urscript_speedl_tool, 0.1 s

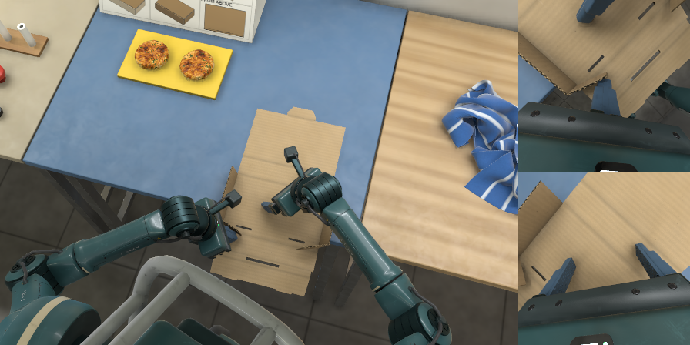R 25 1166 469, -31 87 37, 76 0 64, 100. L -94 1156 362, 37 92 10, 30 -2 -95, 0. Base. Camera 1184, -3 91 40, 100 3 0

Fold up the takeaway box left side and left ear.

speedl(in_tool([0.000, 0.000, 0.000, 0.00, 0.00, 0.00]), a=5) # right
rq_move(23) # right
speedl(in_tool([0.084, -0.059, 0.033, 0.31, -0.10, -0.71]), a=5) # left
rq_move(254) # left
set_base([0.000, 0.000, 0.00])
